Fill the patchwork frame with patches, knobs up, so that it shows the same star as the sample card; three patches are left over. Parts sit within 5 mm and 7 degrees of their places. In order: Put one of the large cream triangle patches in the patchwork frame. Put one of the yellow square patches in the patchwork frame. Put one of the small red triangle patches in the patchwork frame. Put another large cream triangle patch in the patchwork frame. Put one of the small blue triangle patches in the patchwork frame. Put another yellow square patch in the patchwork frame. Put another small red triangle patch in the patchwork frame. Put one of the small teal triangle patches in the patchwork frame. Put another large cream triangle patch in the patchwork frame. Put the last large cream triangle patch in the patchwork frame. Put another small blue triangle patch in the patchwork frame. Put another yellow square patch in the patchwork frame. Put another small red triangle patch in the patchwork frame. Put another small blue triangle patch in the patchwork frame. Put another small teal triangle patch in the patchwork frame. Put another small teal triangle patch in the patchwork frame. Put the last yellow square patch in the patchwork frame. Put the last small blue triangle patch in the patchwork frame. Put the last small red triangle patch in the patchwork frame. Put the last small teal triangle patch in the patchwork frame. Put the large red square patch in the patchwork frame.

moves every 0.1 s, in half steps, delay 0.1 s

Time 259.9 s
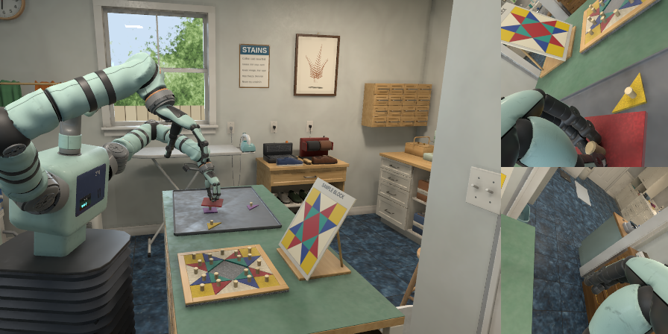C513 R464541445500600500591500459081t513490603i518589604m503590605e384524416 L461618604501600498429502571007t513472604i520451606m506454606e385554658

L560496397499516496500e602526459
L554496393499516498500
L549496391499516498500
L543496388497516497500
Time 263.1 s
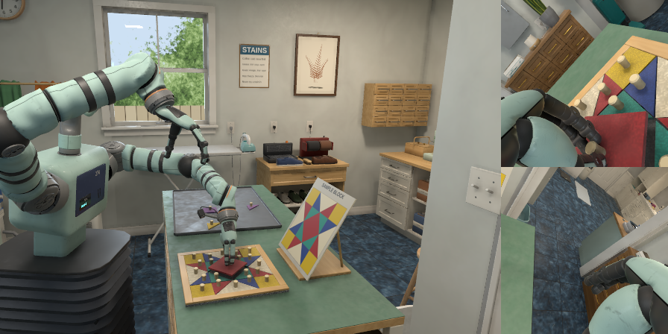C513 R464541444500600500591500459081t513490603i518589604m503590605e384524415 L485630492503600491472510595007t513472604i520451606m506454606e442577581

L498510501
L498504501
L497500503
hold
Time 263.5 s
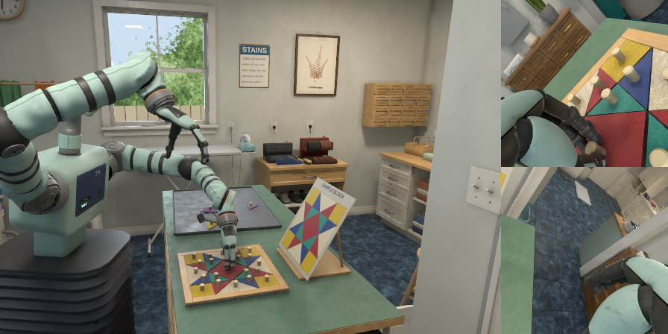C513 R464541444500600500591500459081t513490603i518589604m503590605e384524415 L485633492503600491471510595007t513472604i520451606m506454606e442579581

hold
L498498501
hold
Lt500501500i500499500m500499500
L497496503t500502500i500498500m500498500
L497494503t500503500i500497500m500497500
Lt500503500i500497500m500497500
L498494501t500508500i500492500m500489500
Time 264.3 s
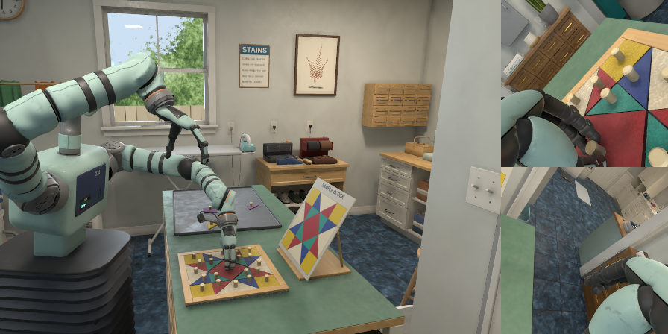C513 R464541444500600500591500459081t513490603i518589604m503590605e384524415 L485633492503600491471510595010t513474604i520450605m506452605e442580581

L498490501t500511501i500489500m500486500
L498474501t500508501
L498458506500498500500t500504500m500494500
L501458519500492500500
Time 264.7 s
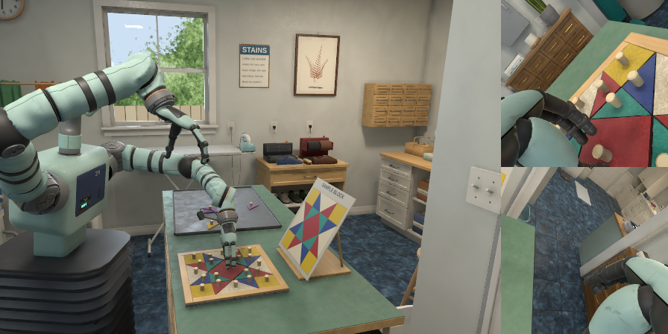C513 R464541444500600500591500459081t513490603i518589604m503590605e384524415 L485630492503600491471510595030t513483605i520440606m506440605e442578581

L506466537502484501500
L515466569504466501500
L521464600503450503500e496434572
L524466616503444503500e488432576
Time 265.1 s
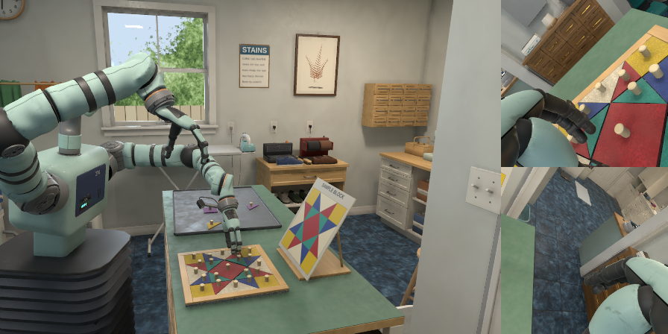C513 R464541444500600501591500460081t513490603i518589604m503590605e384524415 L488622503504600494453508588033t513483604i520438606m506438605e442570589

L525466620505442506500e482440570
L525464620505440506500e478448562
L527460621505440506500e475454555
L526460616505442506500e474456547
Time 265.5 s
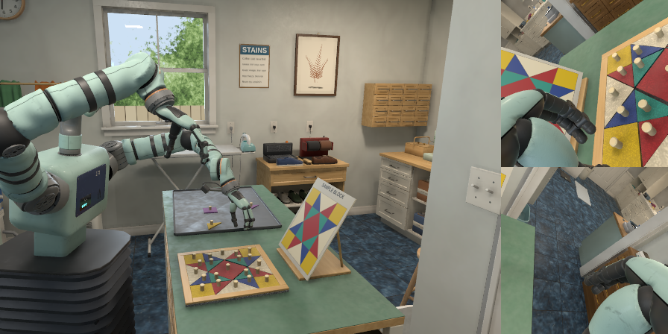C513 R464541444500600500591500459081t513490603i518589604m503590605e384524415 L494614530503600497419504558033t513483604i520438606m506438605e438555606

L524462609503446505500
L519470583503460505500
L511480553503474503500
L505490526502486501500
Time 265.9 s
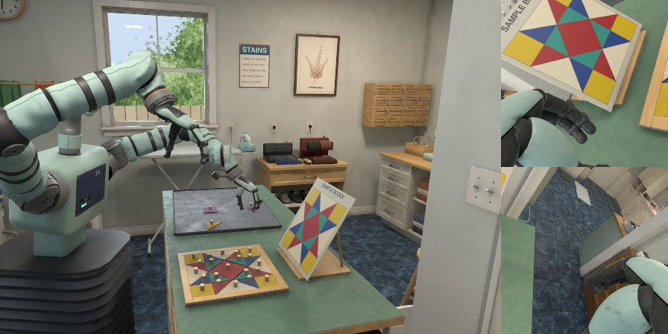C513 R464541445500600500591500459081t513490603i518589604m503590605e384524415 L499608550500600499404501527033t513483604i520438606m506438605e433548616

L500494508502496501500
hold
hold
hold
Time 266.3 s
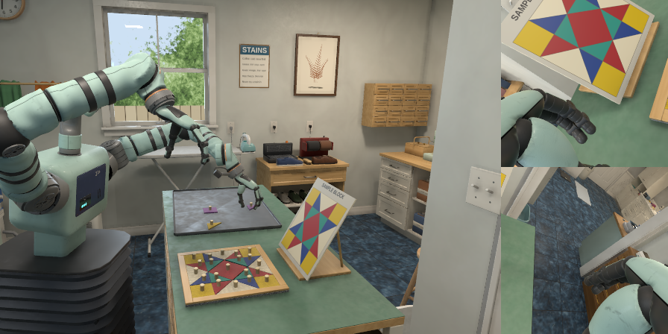C513 R464541444500600500591500459081t513490603i518589604m503590605e384524415 L499607552500600500403500523033t513483604i520438606m506438605e432547616

hold
hold
hold
hold
